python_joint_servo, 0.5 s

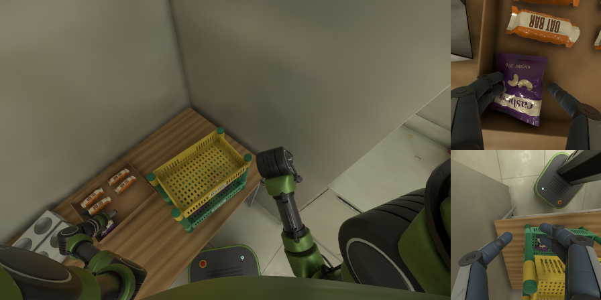R joints -12 -16 136 -35 -97 -130, 365 -224 318, 0 0 -100, -64 77 0, 44, tips 0 -31 146, 12 30 146, -12 30 147. L joints 58 1 67 47 -71 49, 367 516 26, 25 23 -94, 66 -75 0, 74, tips 0 46 145, 12 -45 147, -12 -45 147. Torso joints 832. Base. Camera 98 -9 1021, 50 -7 -86, -14 -99 0
right.servo_j([-0.212, -0.287, 2.381, -0.614, -1.699, -2.261])
right.gripper.move(0.044)
right.move_thumb(0.000, -0.031, 0.146)
right.move_index(0.012, 0.030, 0.146)
right.move_middle(-0.012, 0.030, 0.147)
left.servo_j([1.017, 0.023, 1.165, 0.815, -1.235, 0.851])
left.gripper.move(0.074)
left.move_thumb(0.000, 0.046, 0.145)
left.move_index(0.012, -0.045, 0.147)
left.move_middle(-0.012, -0.045, 0.147)
torso.move(0.832)
base.move(0.000, 0.000, 0.000)

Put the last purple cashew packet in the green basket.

right.servo_j([-0.213, -0.286, 2.381, -0.615, -1.701, -2.261])
right.move_thumb(0.000, -0.032, 0.146)
right.move_index(0.012, 0.031, 0.147)
left.servo_j([1.022, 0.027, 1.148, 0.827, -1.230, 0.834])
left.gripper.move(0.048)
left.move_thumb(0.000, 0.032, 0.145)
left.move_index(0.012, -0.031, 0.147)
left.move_middle(-0.012, -0.033, 0.146)
